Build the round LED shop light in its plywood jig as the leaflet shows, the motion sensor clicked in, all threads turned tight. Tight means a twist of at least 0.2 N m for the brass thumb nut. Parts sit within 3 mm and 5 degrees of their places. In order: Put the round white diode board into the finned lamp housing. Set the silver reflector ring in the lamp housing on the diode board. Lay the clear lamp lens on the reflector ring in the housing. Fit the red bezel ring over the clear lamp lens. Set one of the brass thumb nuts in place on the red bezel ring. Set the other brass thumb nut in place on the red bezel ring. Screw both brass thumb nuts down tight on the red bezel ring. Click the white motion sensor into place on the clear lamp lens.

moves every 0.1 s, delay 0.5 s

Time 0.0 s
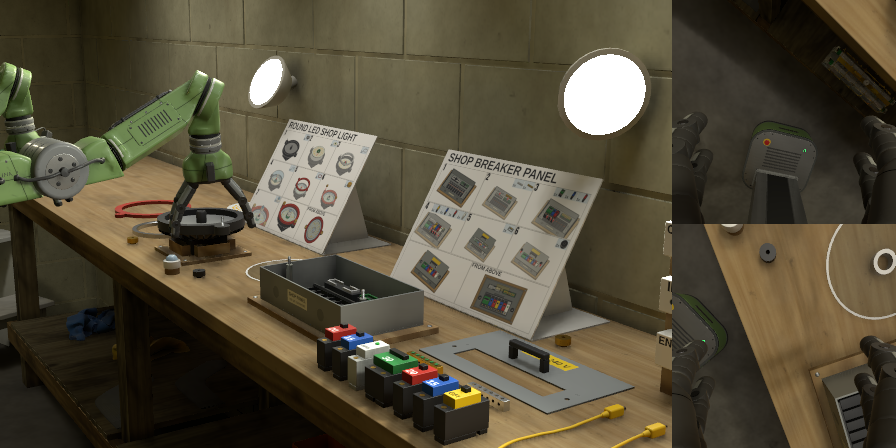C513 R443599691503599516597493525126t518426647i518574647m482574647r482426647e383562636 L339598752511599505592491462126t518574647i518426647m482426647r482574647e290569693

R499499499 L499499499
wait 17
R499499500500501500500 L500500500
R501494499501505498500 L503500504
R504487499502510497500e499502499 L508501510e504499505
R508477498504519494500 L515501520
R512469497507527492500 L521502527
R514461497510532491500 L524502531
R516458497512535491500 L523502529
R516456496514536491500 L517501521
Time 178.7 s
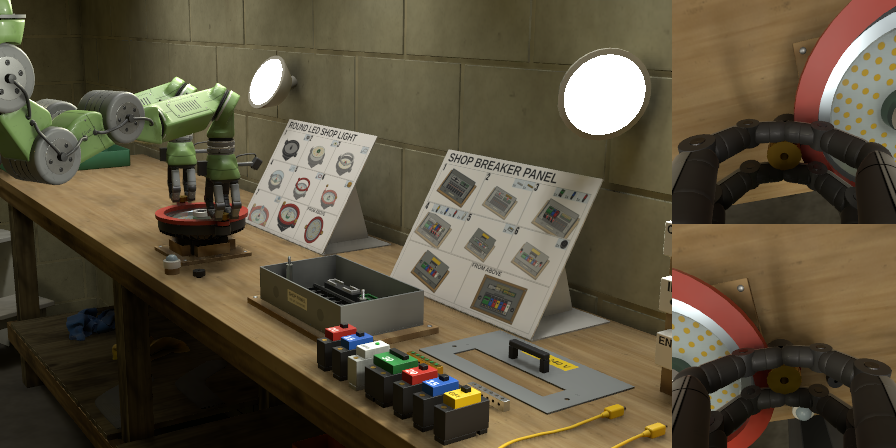C513 R441610749500600499537500407000t518494630i518505630m482505630r482495629e397546686 L411610799499600500529500404000t519505630i518495630m482495630r482505630e352556751

hold
hold
R499499498501475500500r500500501 L499499499500475500500
R499499498501450500500 L500499499500450500500
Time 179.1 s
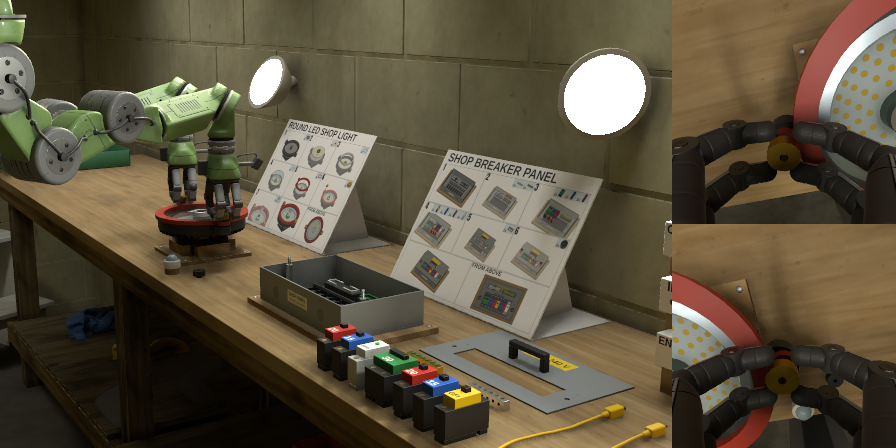C513 R442610749500600499536500407012t519486631i518514630m482513630r482486630e397546686 L412610799499600500529500404012t519514631i518486630m482486630r482514631e352556751

R500499499500439500500 L500499499500439500500
R500499499500438500500 L499499498500439500500
R499499499500438500500 L499499499500438500500
R499499498500438500500 L499499499500438500500
R499498498500438500500 L500498498500438500500
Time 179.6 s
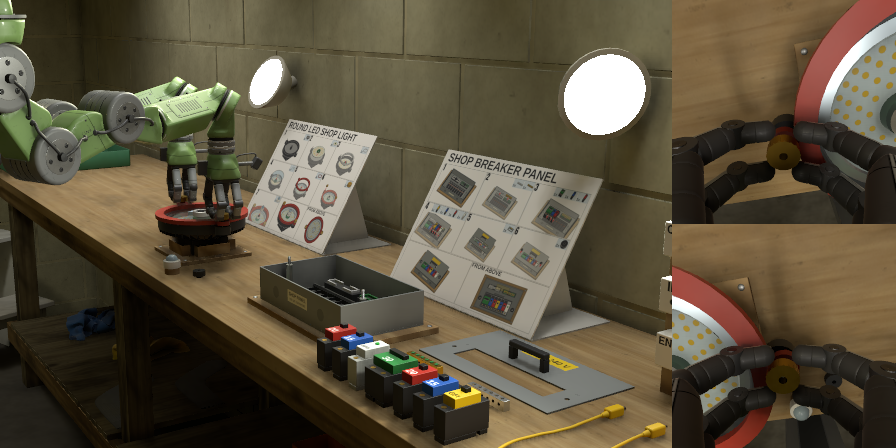C513 R441610749500600500539500408012t519486631i518514631m482514630r482485630e397547685 L411610799499600500532500405013t519514631i518485631m482485630r482515631e352557751

R500499498500438500500 L499499498500438501500
R499500498500438500500 L499499499500438501500
R499500498500438500500 L500499499500438500500
R499499499500438500500 L500498499501438500500
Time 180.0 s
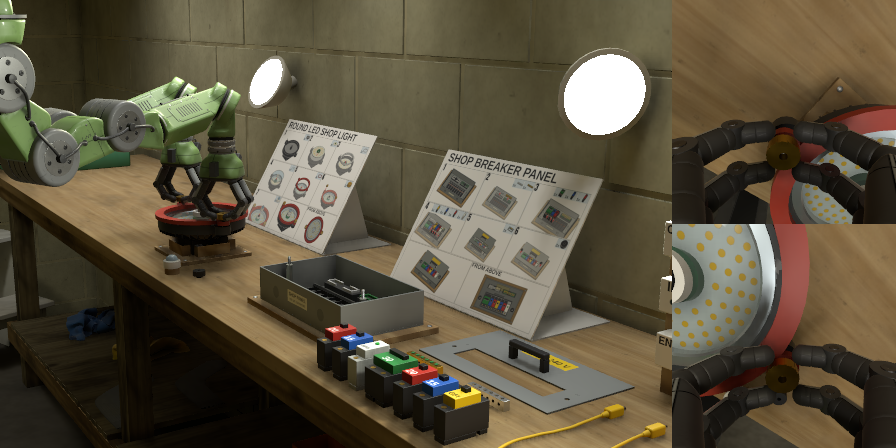C513 R442610749500600500598500482012t519486631i518514631m482514630r482485631e397551686 L411610799500600499596500474013t519514631i518485631m482485630r482515631e352562752

R500499499500438500500 L499499498500438500500
R500499498500438500500 L499499498500438500500e503505502
R500499498500438500500 L499499499500438500500
R499499498500438500500 L500499499500438500500e503500501
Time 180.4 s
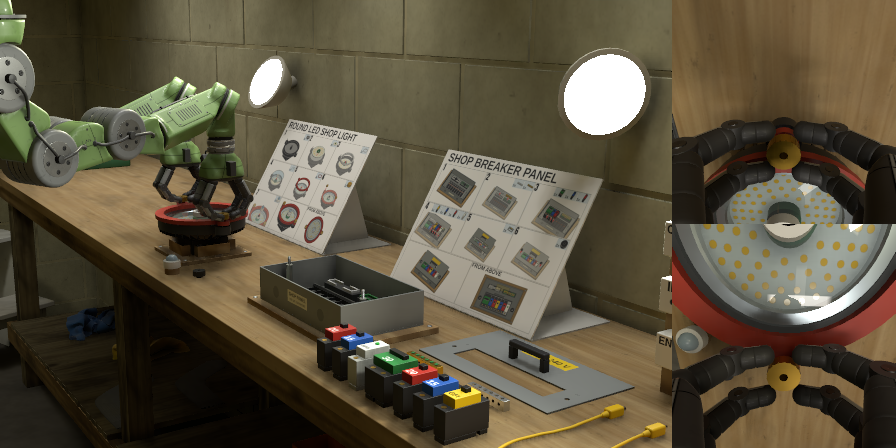C513 R441610749500600500576500565012t519486631i518514631m482514630r482485631e397555686 L411610799500600499581500559013t519514631i518485631m482485630r482515631e353566752

R499499499500438500500 L500498499500438500500
R499500499500438500500 L499499498500438500500e502498501
R499499499500438500500e502503502 L499499498500439500500e501497501
R500499498500438500500 L499500498499438500500
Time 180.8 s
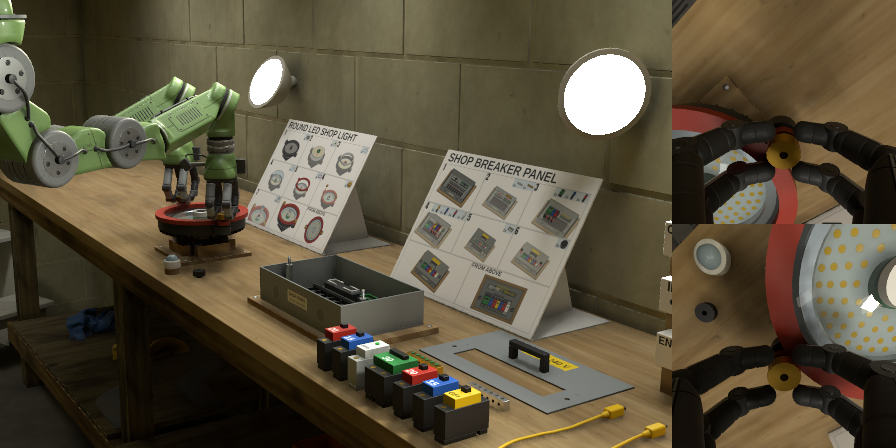C513 R442610749501600500507500600012t519486631i518514631m482514630r482485631e397559686 L411610799501600500515500599013t519514631i518485631m482485630r482515631e353570753

R499500498500438500500t500503500i500497500m500497500r500503500 L499499499500438500500t500496500i500503500m500502500r500497500e502500502
R499500498500438500500t500505500i500495500m500495500r500505500 L500499499500438500500t500494500i500505500m500505500r500495500e502497501
R499499499500438500500t500505500i500495500r500505500 L500499498500438500500i500505500r500495500
R500499499500438500500t500504500i500495500m500495500r500506500e502502503 L499499498500438500500t500496500i500505500m500505500r500495500e502500501
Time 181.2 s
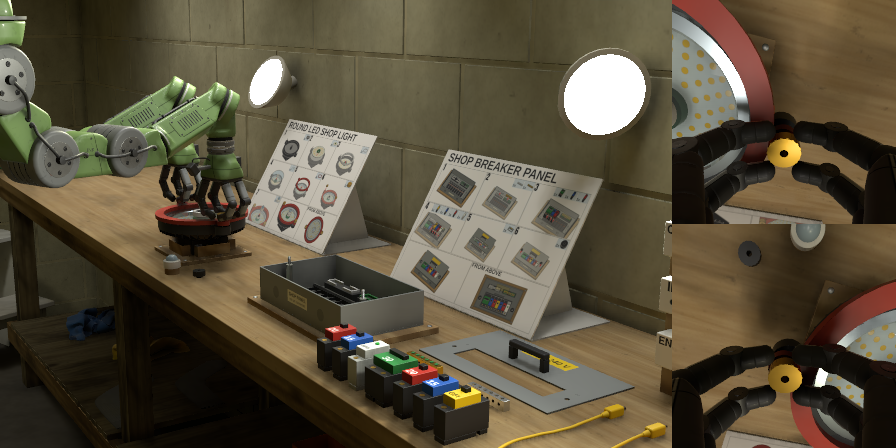C513 R441610749500600500426500568012t519486631i518514631m482514630r482485631e398563687 L412610799501600501432500573013t519514631i518485631m482485630r482515631e354571753

R500499498500442500500t500504500i500495500m500495500r500506500 L499499499500442500500t500497500i500505500m500505500r500495500
R499499498500463500500i500495500m500501500r500506500 L499500499500463500500t500496500i500505500m500505500r500501500e501499501
R499499498501490500500t500504500m500502500r500501499 L499499498500489500500t500500499i500501500m500501500r500499500
R500499498501523500500t500506496i500489494m500489494r500511493 L499499498500522500500t500491493i500515490m500514490r500485490
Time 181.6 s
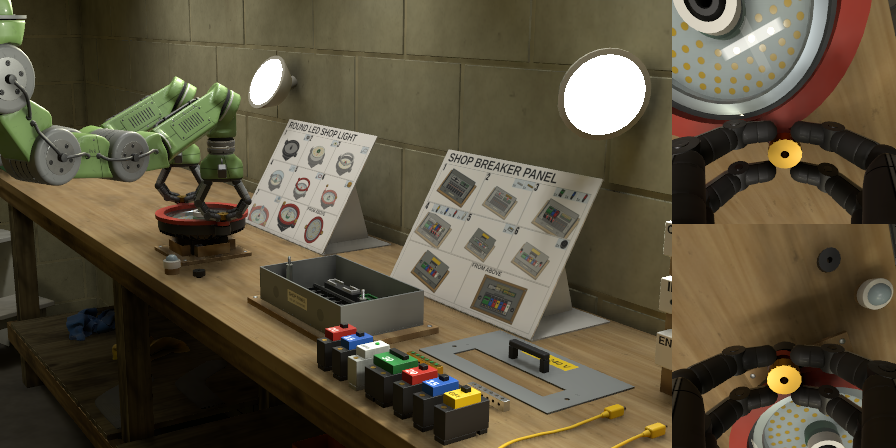C513 R441610749500600500401500485010t519487631i518513631m482513630r482487631e398565687 L411610799500600501400500493010t519512631i518487631m482486630r482513631e354570753

R500500498500548500500t500513490i500480484m500478485r500521484 L500499498500548500500t500483486i500525479m500524480r500474480
R500499498500560500500t500518484i500472475m500471477r500527476 L500498499501560499500t500481485i500527477m500526478r500472477
R500499498500562499500t500520483i500470472m500470474r500529473 L499498499501562499500t500481484i500528474m500528475r500471474
R500498498500562500500t500521481i500469469m500468470r500531469 L499498498500562500500t499479481i500530470m500530471r500468470
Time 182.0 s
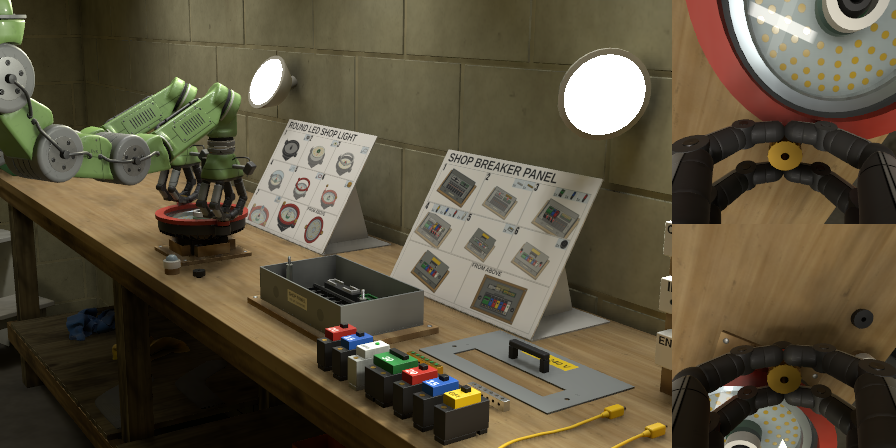C513 R441610749499600500445499416000t519493631i518507631m482507631r482492632e399566688 L411610799499600500438500421000t519507631i518492631m482492631r482507631e354571753

R499498498500562500500t499522480i500468467m500467468r500532467 L499498499500562500500t499478479i500532467m500532469r500467468
R500499498500562500500 L500498499500562500500t500478480
R500498498500562500500 L499498499501562500500t501479480i500530469m500532471r500468470
R500498499501562500500t501522480i500468468 L500499499501562500500t501482484i500527475m500528477r500472476
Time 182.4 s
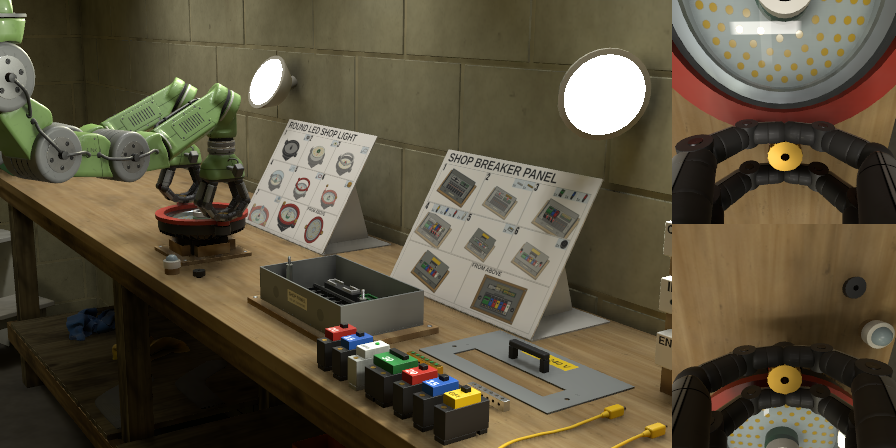C513 R441610749500600500411500454000t519495630i518505630m482506629r482496630e398564687 L412611799500600500408500461000t519504629i518496629m482495629r482505629e353569752

R500498499501562500500 L500499499500562500500t500484487i500524479m500525481r500475480
R500498498500562500500 L500499499500562500500i500524480
R500499498500562500500 L500499499500563500500i500525479
R500499499500562500500 L500499499500563500500m500525479r500474479
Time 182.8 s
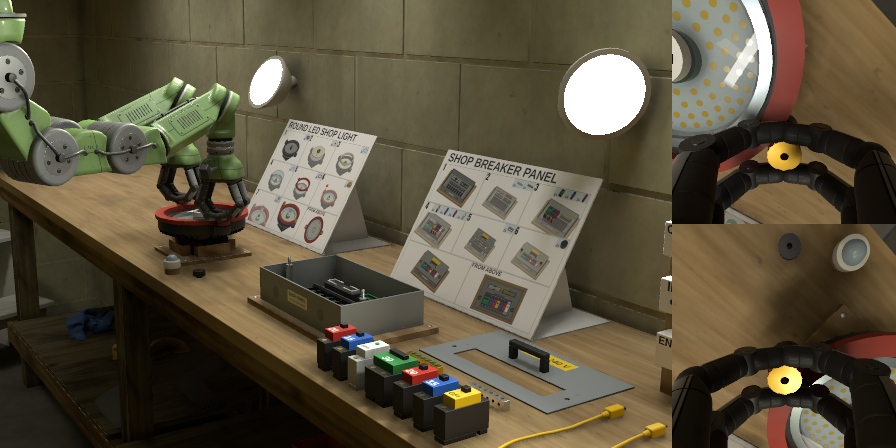C513 R441610749500600500409500540000t517495629i518505630m482506629r482496630e398560686 L411610799500600500412500548000t518503630i518496630m482495629r482505630e352565752

R500499499500563500500m500467468 L500499499500562500500t500483486i500526478m500526479
R500499498500562500500r500533467 L500499499501562500500t500486488i500523482m500523483r500477483
R500499498501562500500 L500499499500562500500t500487489i500521483m500521484r500479484e501497501
R500499498501562500500 L500499499500562500500t500486488i500523482m500523483r500477483
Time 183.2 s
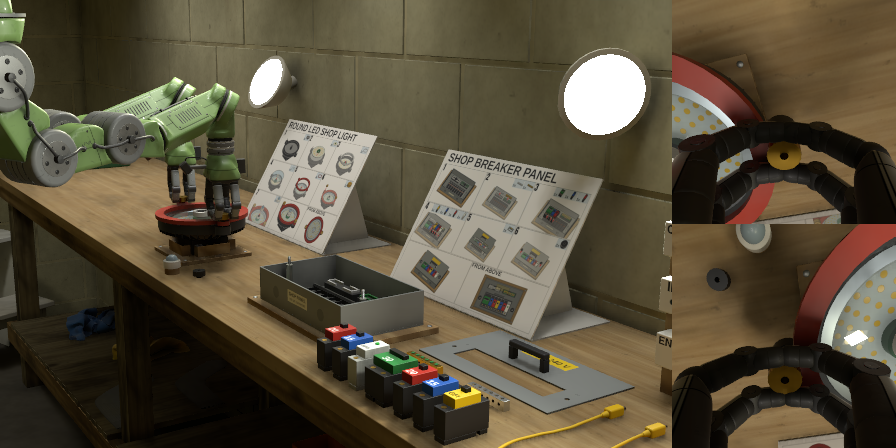C513 R441610749500600500474500597000t518496629i518505630m482506629r482496630e397555686 L411610799500600500482500598000t518503630i518496630m482495630r482505630e352561751

R500499498500562500500 L500499499500562500500t500484487i500525480m500525481r500475480e502502502
R500499498500562500500i500467467 L500499499500562500500t500484486i500526479m500525480r500475479
R500499498500562500500 L500499499500562500500i500525479e502501501
R500499498500563500500e502500501 L500499499500563499500i500526479e501502501
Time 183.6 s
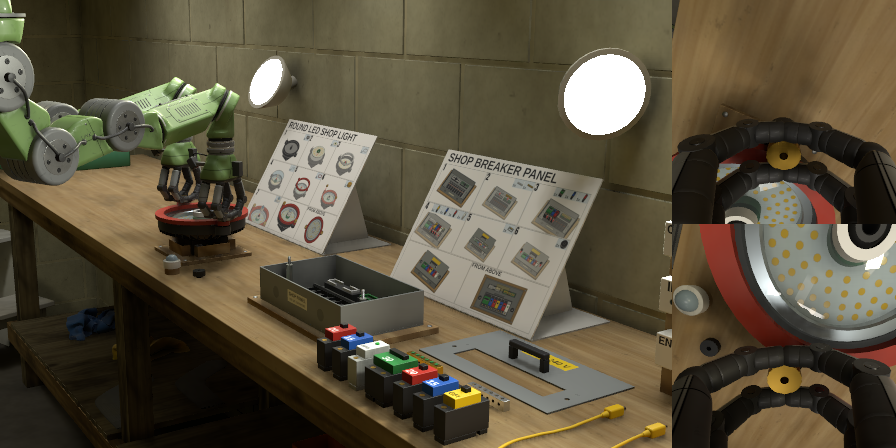C513 R441610749500600499560501580000t518496629i518505630m482506629r482496630e397549686 L411610799500600500566500575000t518503631i518495631m482495630r482505630e352557751

R500499498500562500500e502502501 L500499499500562499500t500483486r500474479e501502501
R500499498500562500500e502503501 L499499499500562500500i500526478m500525479e502500501
R500499498501558500500i500468468r500532467 L499499499500558500500t500486488i500522482m500522483r500477482
R500499498500538500500t500513487i500479478m500476479r500523478 L500500499500538500500t500494493i500513489m500512489r500486489
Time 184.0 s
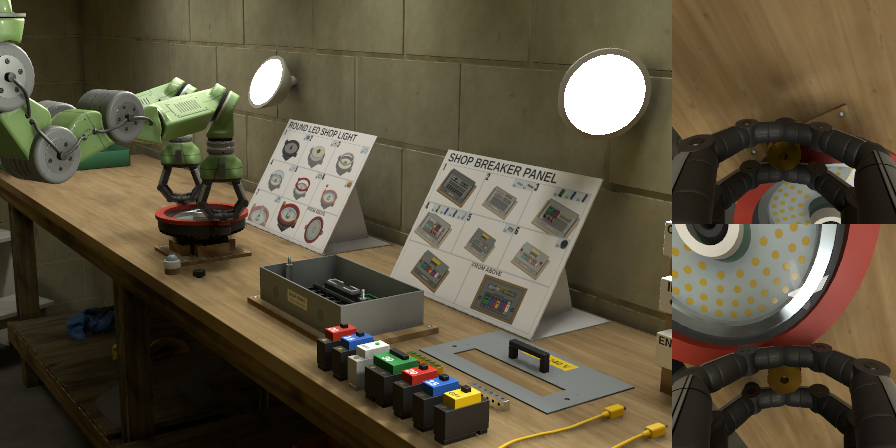C513 R441610749500600499600500504000t518496630i518505630m482506630r482496630e397546686 L411610799499600499600500495000t518504631i518495631m482495630r482505630e352556751

R499499499500515500500t500496497i500502494m500499494r500498494 Lt500509499i500495497m500493497r500505497
Rt500481502i500521500m500518500r500480500 L500499501t500521501i500480500m500480500r500519500
Rt500479503i500523501m500520501r500477501 L500499501500500500500t500522503i500478501m500478501r500520501
Rt500481504i500520503r500478503 Li500481502m500480502
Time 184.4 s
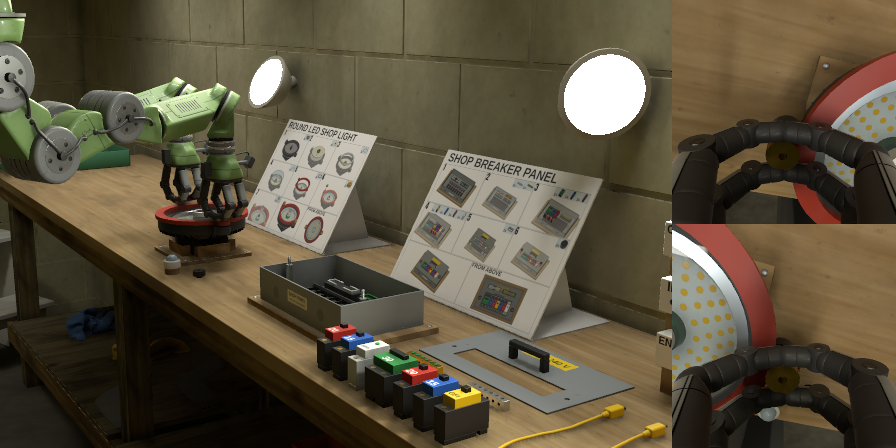C513 R441610749500600499573500432000t518496630i518503630m482506630r482496630e397546686 L412610799500600499567500426000t518503631i518496631m482496630r482505631e352557751

Rt500493501r500489501 Li500492501m500491501
Rt500499499r500497500 Lt500502500m500498500
hold
L499499498t500500499
